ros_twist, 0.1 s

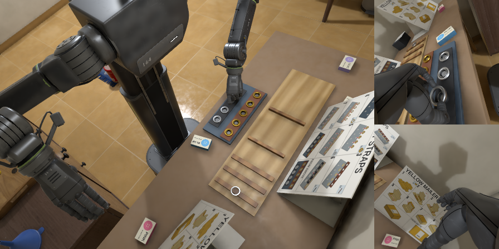R 329 -410 1195, 0 0 -100, 100 0 0, 81, tips 13 -10 103, 18 89 104, 3 90 105, -11 90 102, -24 88 86. L 243 176 817, 0 0 -100, -57 82 0, 18, tips 14 -17 91, 14 -59 92, 5 -37 55, -8 -35 49, -18 -34 44. Base. Camera 653 -321 1690, -46 28 -84, 72 67 -17

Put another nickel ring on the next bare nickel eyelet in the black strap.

right_twist: {linear: {x: 0.000, y: 0.000, z: 0.000}, angular: {x: 0.00, y: 0.00, z: 0.00}}
right_gripper: {position: 0.081}
right_thumb: {thumb_x: 0.000, thumb_y: 0.000, thumb_z: 0.000}
right_index: {index_x: 0.000, index_y: 0.000, index_z: 0.000}
right_middle: {middle_x: 0.000, middle_y: 0.000, middle_z: 0.000}
right_ring: {ring_x: 0.000, ring_y: 0.000, ring_z: 0.000}
right_little: {little_x: 0.000, little_y: 0.000, little_z: 0.000}
left_twist: {linear: {x: 0.001, y: -0.001, z: -0.022}, angular: {x: 0.00, y: 0.00, z: 0.00}}
left_gripper: {position: 0.003}
left_thumb: {thumb_x: 0.000, thumb_y: 0.000, thumb_z: 0.000}
left_index: {index_x: 0.000, index_y: 0.000, index_z: 0.000}
left_middle: {middle_x: 0.000, middle_y: 0.000, middle_z: 0.000}
left_ring: {ring_x: 0.000, ring_y: 0.000, ring_z: 0.000}
left_little: {little_x: 0.000, little_y: 0.000, little_z: 0.000}
cmd_vel: {linear: {x: 0.000, y: 0.000}, angular: {z: 0.00}}
